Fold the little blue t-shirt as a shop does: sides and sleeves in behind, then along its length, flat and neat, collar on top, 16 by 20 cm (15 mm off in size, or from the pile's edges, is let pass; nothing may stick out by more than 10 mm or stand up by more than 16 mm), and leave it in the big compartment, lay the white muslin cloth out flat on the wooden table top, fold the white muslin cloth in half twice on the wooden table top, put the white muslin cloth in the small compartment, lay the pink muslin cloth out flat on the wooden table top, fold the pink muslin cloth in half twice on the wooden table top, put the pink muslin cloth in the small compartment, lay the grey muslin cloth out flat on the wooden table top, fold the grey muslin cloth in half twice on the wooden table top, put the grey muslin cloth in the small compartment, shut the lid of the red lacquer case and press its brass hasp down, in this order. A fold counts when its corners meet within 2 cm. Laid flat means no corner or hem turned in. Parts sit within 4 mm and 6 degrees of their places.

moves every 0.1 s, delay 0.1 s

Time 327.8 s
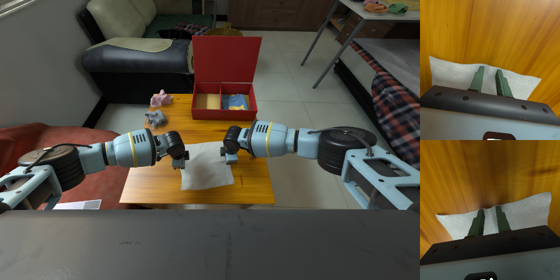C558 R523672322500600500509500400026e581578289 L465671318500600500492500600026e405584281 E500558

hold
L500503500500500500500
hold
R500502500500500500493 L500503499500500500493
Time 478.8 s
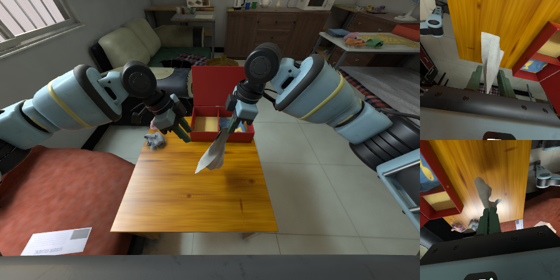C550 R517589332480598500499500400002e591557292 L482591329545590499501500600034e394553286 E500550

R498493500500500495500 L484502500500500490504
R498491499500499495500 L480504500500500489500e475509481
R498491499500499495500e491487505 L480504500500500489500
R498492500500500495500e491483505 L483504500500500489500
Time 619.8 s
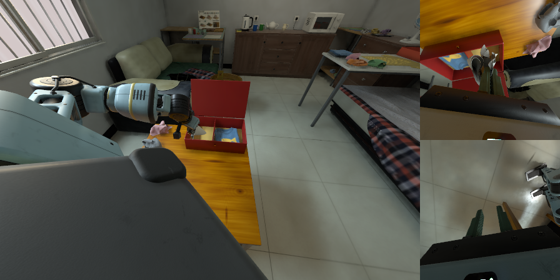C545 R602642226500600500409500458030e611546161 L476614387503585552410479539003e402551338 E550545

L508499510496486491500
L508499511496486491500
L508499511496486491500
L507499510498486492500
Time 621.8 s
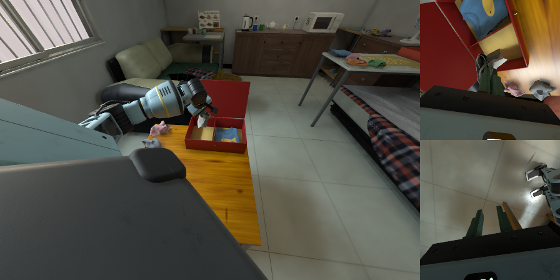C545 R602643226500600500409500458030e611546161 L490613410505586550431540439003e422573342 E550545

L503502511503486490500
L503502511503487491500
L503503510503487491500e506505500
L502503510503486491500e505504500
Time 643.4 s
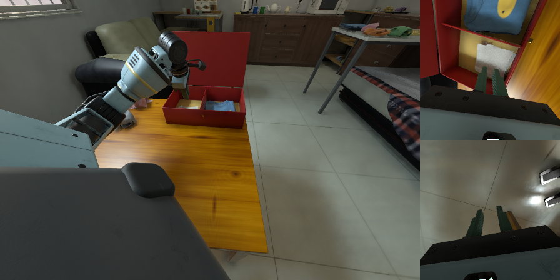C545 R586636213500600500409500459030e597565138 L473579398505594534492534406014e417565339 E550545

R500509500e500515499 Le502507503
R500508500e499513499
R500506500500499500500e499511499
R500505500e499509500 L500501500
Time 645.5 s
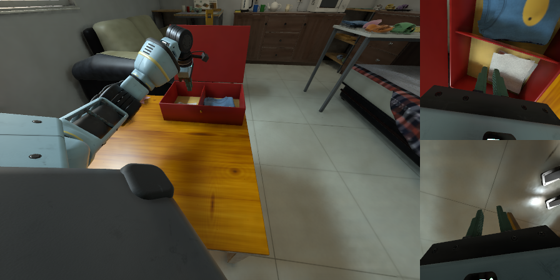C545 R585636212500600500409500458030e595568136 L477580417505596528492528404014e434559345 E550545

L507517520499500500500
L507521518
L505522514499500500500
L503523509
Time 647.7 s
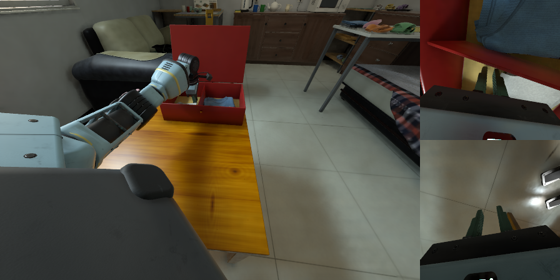C545 R585636212500600500409500458030e595568136 L480603425504597526492526404014e442564344 E550545

L500500496
L500500496
L500500496
L500500497
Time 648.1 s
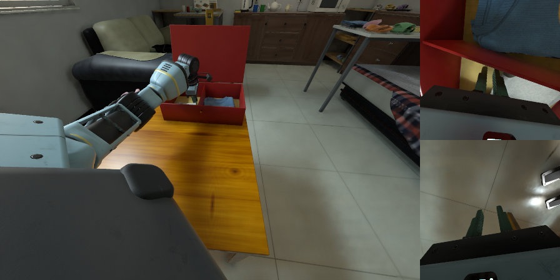C545 R585636212500600500409500458030e595568136 L480603423504597526492526404014e440565343 E550545

L499500498
L499500498
hold
hold
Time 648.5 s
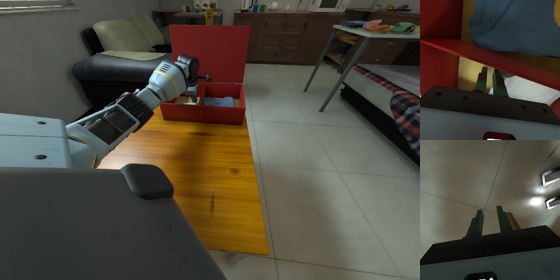C545 R585636212500600500409500458030e595568136 L480603422504597526492526404014e439566343 E550545

hold
L500499504
L500497508500500500504
L500493507499500499500
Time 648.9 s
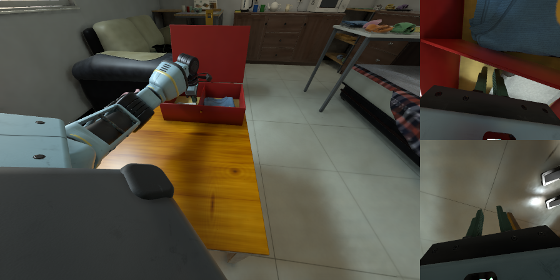C545 R585636212500600500409500458030e595568136 L479602424504597526492526404018e441564344 E550545

L500488503498501498508
L499482499497501497500
L498479495497501496515
L498484492496501494500
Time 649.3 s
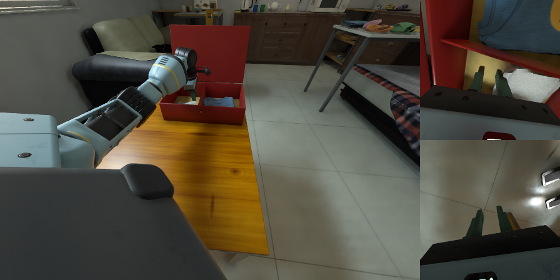C545 R585636212500600500409500458030e595568136 L479595424509597522492523403040e441560345 E550545

L499492490495501494523
L501497486494501493500
L504499481493501493530
L505501478493502493500
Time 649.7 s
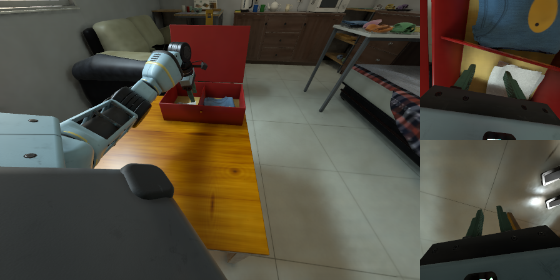C545 R585636212500600500409500458030e595568136 L480593418520597513492515401077e437562344 E550545

L507501478493502492527
L507501481493501492500
L506503485494501494500
L505508488496500496500
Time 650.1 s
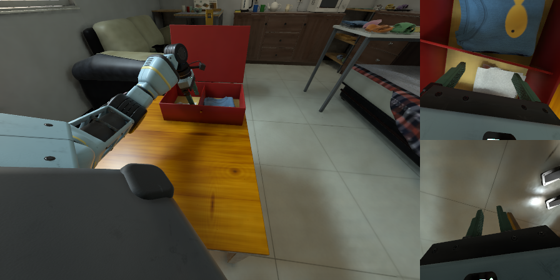C545 R585636212500600500409500458030e595568136 L482593410530595503491506401104e433567342 E550545

L504513492
L503513495
L502510498
L501506499
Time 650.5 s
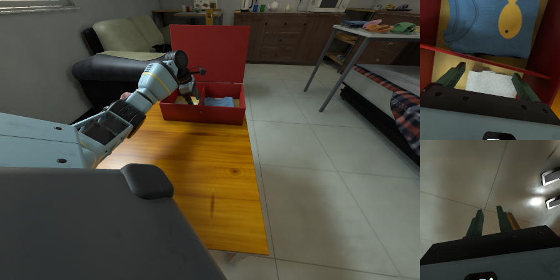C545 R585636212500600500409500458030e595568136 L484598407532595502492505400104e432570341 E550545

hold
hold
hold
L500501500
L500503501
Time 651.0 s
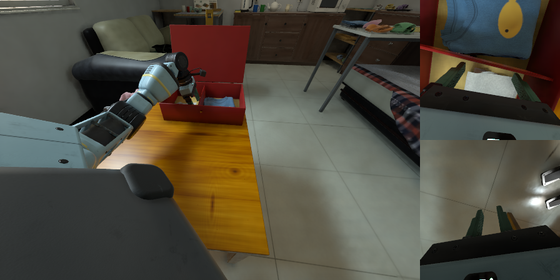C545 R585636212500600500409500458030e595568136 L484599407532595502492505400104e432571341 E550545

L501505501
L501506501
L500506501499501500500
L500505500
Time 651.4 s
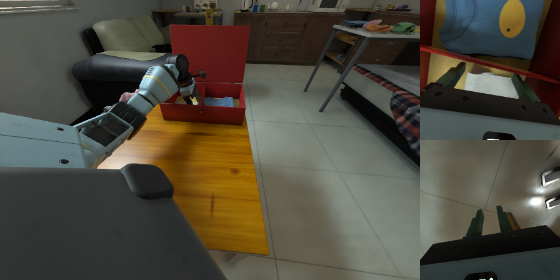C545 R585636212500600500409500458030e595568136 L484602407532595501491504400104e433571341 E550545

L501502500
hold
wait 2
L500501500
L500502500
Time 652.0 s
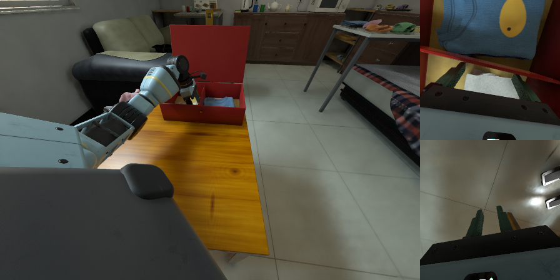C545 R585636212500600500409500458030e595568136 L484602407532595501491504400104e433571341 E550545

L500503500
hold
L500502500
hold
hold
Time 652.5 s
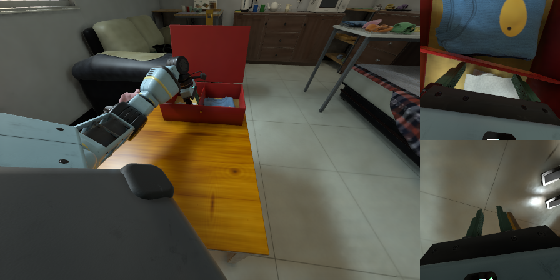C545 R585636212500600500409500458030e595568136 L484603407532595501491504400104e433571341 E550545

hold
L500501499
hold
L499501499
L499501498
L500501497
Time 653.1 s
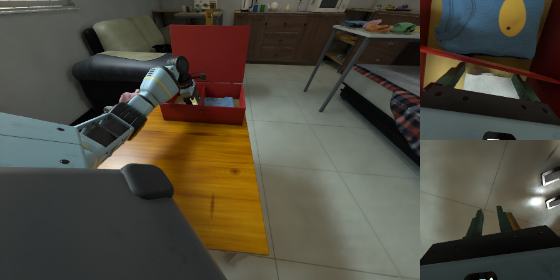C545 R585636212500600500409500458030e595568136 L484603407532595501491504400104e432572340 E550545

L500501497
L500501498
L500501498
L500501497
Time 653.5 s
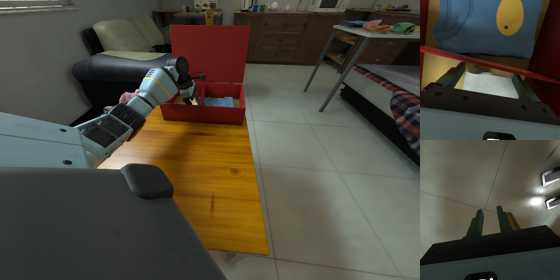C545 R585636212500600500409500458030e595568136 L484603406532595501491504400104e431572340 E550545

hold
hold
hold
L500497500
L500493500501500501492
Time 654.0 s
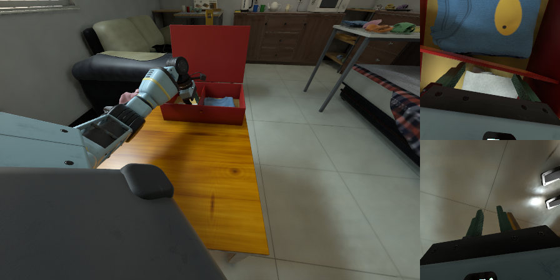C545 R585636212500600500409500458030e595568136 L484602405532595501491504400104e431573340 E550545

L499488501502499501500
L497484502503499502486
L495482504504500502500
L493482505504500502489
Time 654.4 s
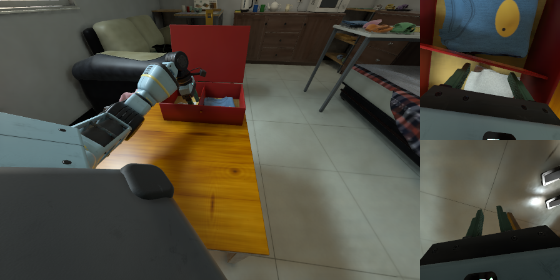C545 R585636212500600500409500458030e595568136 L483596406529596505491508401084e430570341 E550545

L491482505504500503500
L491482504504500503490
L491483503504500502500
L490483502504499503490
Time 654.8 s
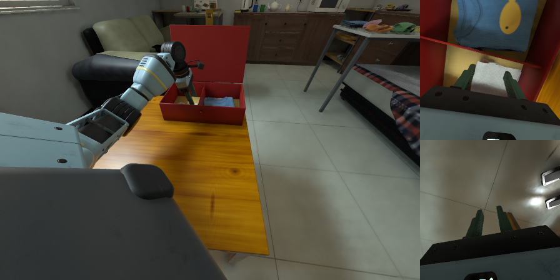C545 R585636212500600500409500458030e595568136 L479588408526596511491514401063e428567341 E550545

L490483501503499503500e492490501
L490483501503500503491
L490484501503500502500
L491486501503499502496e491492501
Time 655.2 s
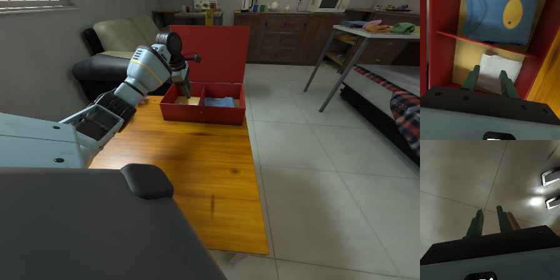C545 R585636212500600500409500458030e595568136 L475581408521596516491518402044e425564342 E550545

L492489501502499502500e492492501
L494492500501500501500
L497496500501500501500
L499499500
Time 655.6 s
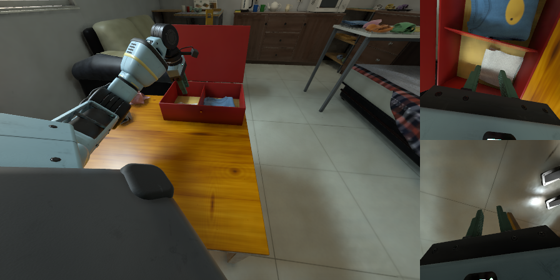C545 R585635212500600500409500458030e595568136 L472577408519596519492521403040e423561342 E550545

L500500500500500500500
hold
L499499500
L495496500501500501500e493494499
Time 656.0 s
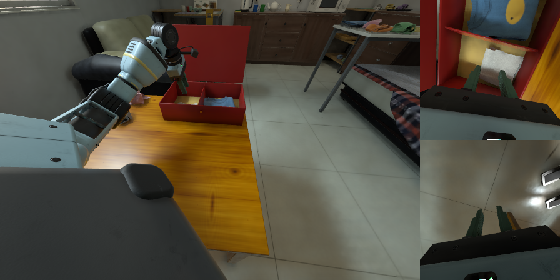C545 R585636212500600500409500458030e595568136 L472577408519596519492521403040e423561342 E550545

L489492499502499503500e486488499
L480486498504498506500
L472483497506498508500
L468485498506498508500
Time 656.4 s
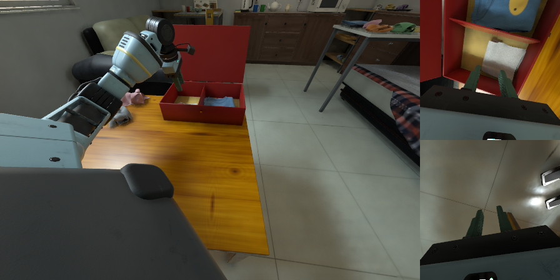C545 R585636212500600500409500458030e595568136 L463571408511596525492526404040e415556341 E550545

L466489499506498508500
L464494500504498508500
L463498500502497507500
L463501501502497507500
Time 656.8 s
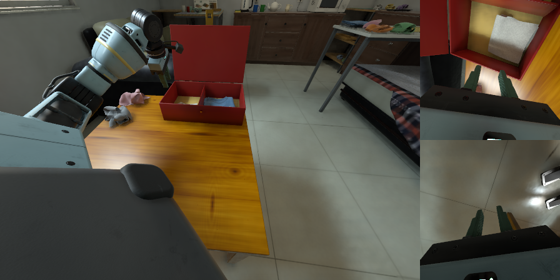C545 R585636212500600500409500458030e595568136 L448568408499595531492531405040e404550337 E550545

L463501501502498507500e465456482
L465500501501499506500e469436478
L466498501501498505500e480446481
L473500501501498504500
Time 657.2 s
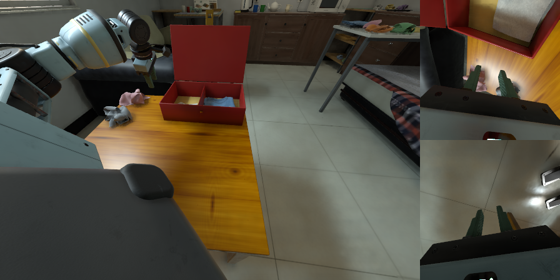C545 R585635212500600500409500458030e595568136 L432568408488593534492533406040e392528329 E550545

L480500501501499502500
L490501500
hold
hold
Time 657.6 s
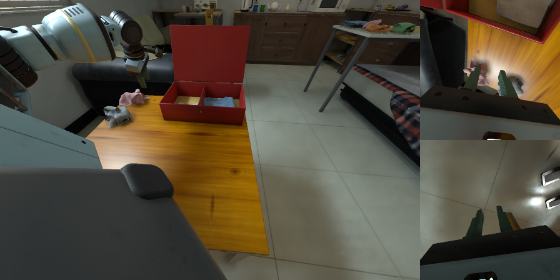C545 R585636212500600500409500458030e595568136 L427569408486593535492534406040e390524327 E550545

L499500501499502502500
L499500501498506504500
L499501501497510505500
L498500501497513506500
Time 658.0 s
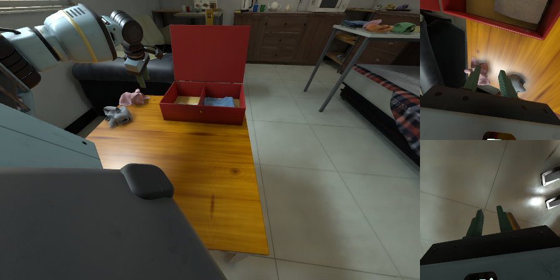C545 R585636212500600500409500458030e595568136 L426568409485593534482531407040e391525328 E550545

L498501501496515507500
L498501501496516508500
L497502501496516508500
L497501501495516508500
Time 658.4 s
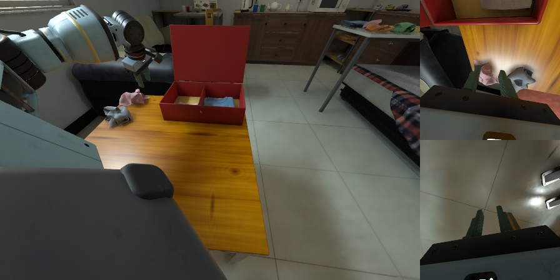C545 R585636212500600500409500458030e595568136 L425569409482593532457522412040e391526329 E550545

L497501502495517508500
L497502502496517508497
L497502502496516508500
L498501502496516508500
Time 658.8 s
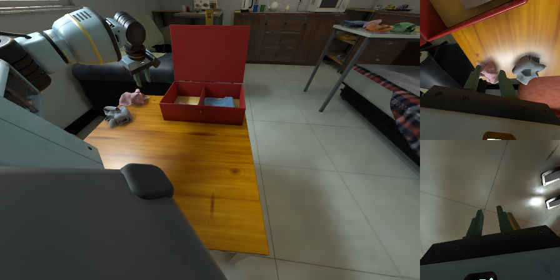C545 R585636212500600500409500458030e595568136 L424570410478593531434510425037e393528330 E550545

L498503501495516508500
L497502501495516508500
L497502502496516508500
L497502502496516508500
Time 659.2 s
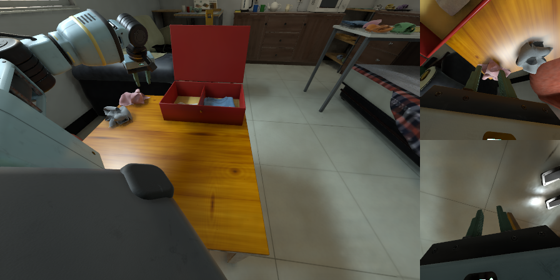C545 R585636212500600500409500458030e595568136 L423571411475592530417496444037e394528331 E550545

L497502502496516508500
L497502502495516508500
L497502502495516508500
L498503502496516508500
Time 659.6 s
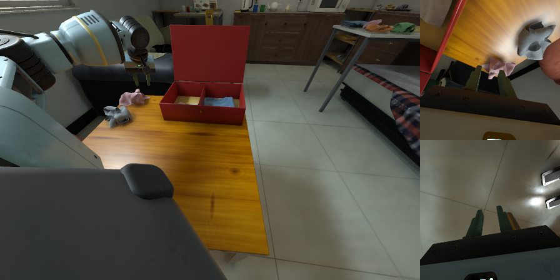C545 R585636212500600500409500458030e595568136 L421572412471591530408482466037e395527331 E550545

L498503502496516508500
L497503502495516508500
L497502502495516507500e501493499
L497502502496516507497
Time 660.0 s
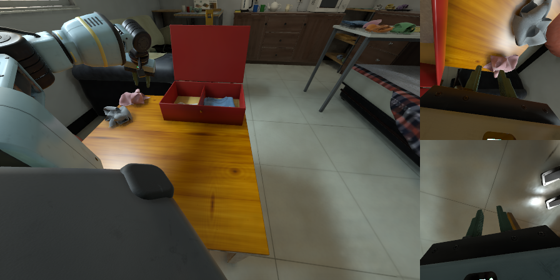C545 R585636212500600500409500458030e595568136 L420573413468589532405469492037e395525331 E550545

L497502502495516508500
L497503502492515508500
L497503502491514508500
L497503502490513508500
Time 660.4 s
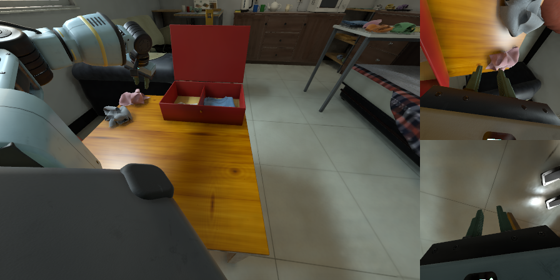C545 R585636212500600500409500458030e595568136 L419574413464589530411458518034e397523332 E550545

L497503503490513508500
L497504503490513508500
L497504502490513508500
L497504502489513508500
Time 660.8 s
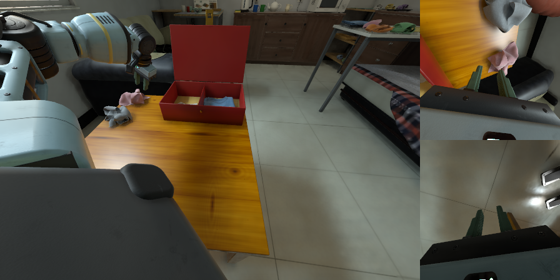C545 R585636212500600500409500458030e595568136 L418575414459588524422453542034e403519334 E550545

L497504503489513508500
L497504503490514508500
L497504503490513507500
L496505503490513507497
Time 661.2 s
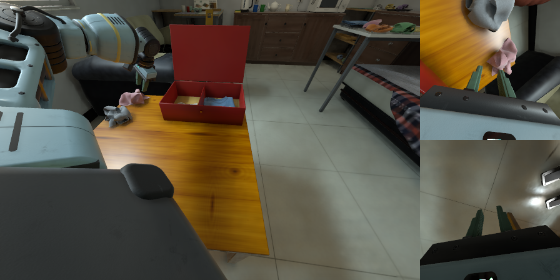C545 R585636212500600500409500458030e595568136 L416577416453586518439453564034e409517337 E550545

L496505503490513508500
L497505502490513508500
L497505503490513508500
L497505503490514508500
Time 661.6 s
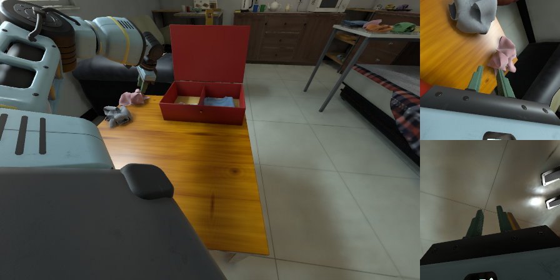C545 R585636212500600500409500458030e595568136 L415579417446583516459458581031e415517339 E550545

L497505503490514508500
L497505503490513508500
L497505504490513508500
L496506504490513508500
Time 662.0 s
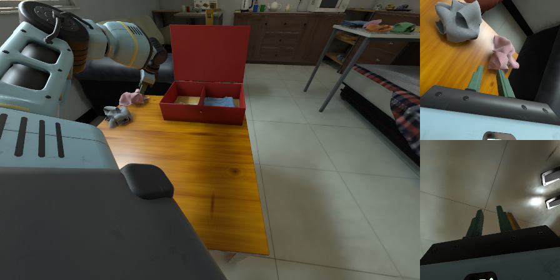C545 R585636212500600500409500458030e595568136 L413582418439578515482468593031e420518341 E550545

L496506503490513508500
L496506503490514508497
L496506503489514508500
L497506504490513508500
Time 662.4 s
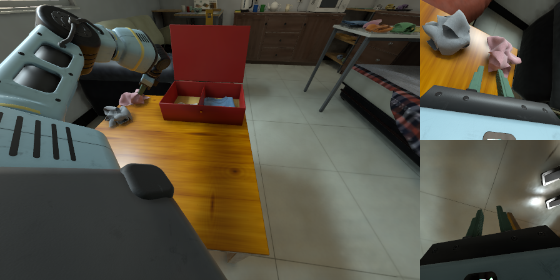C545 R585636212500600500409500458030e595568136 L412584420433573516505483598028e423519343 E550545

L497506504491513508500
L497505503491512507500
L498504502493509505500
L499503502495506504500
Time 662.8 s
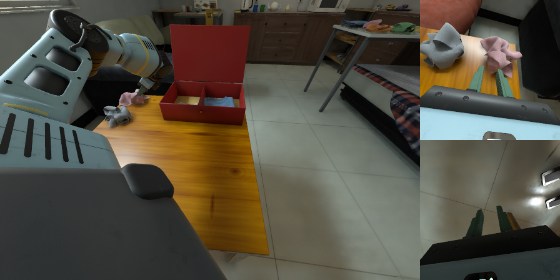C545 R585636212500600500409500458030e595568136 L411587421429568519523497597028e426521343 E550545

hold
hold
hold
L502502503500499500500
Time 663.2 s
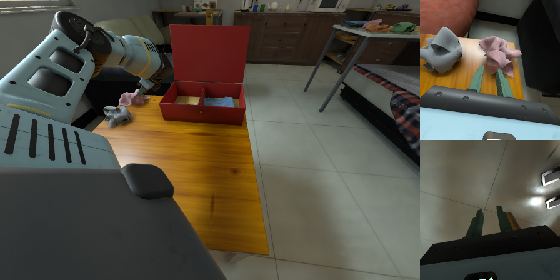C545 R585636212500600500409500458030e595568136 L410587422428567519525500597028e426521344 E550545

L505505507500497501496
L508508511500494502500
L508510512500492502500
L505513510501493502500
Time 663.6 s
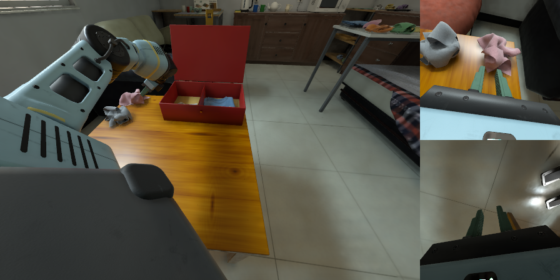C545 R585636212500600500409500458030e595568136 L413590426425565513518500598024e438531347 E550545

L501514506501494501500
L495514503
L490513502500499501497
L488510502500500501497
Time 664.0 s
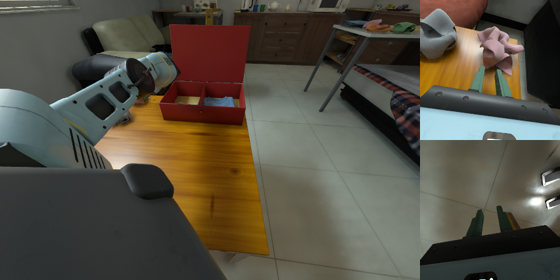C545 R585636212500600500409500458030e595568136 L412596427424564509512500599021e446546347 E550545

L490507501
L494503501
hold
hold
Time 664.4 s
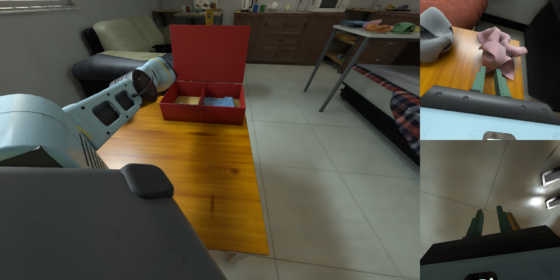C545 R585636212500600500409500458030e595568136 L409598428424564509512500599021e446550347 E550545

hold
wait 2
L499500501500501500504
L498501501500502500510
L495502502500503500500
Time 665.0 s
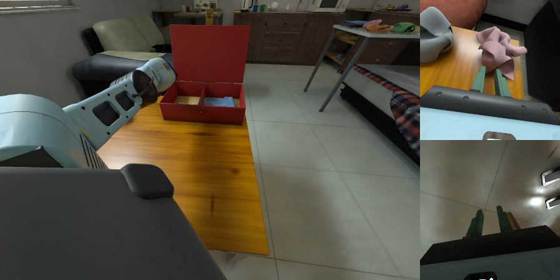C545 R585636212500600500409500458030e595568136 L409598428424564510513500599030e444547347 E550545

L493503503500504499500
L493504503
L493504501
L494506501
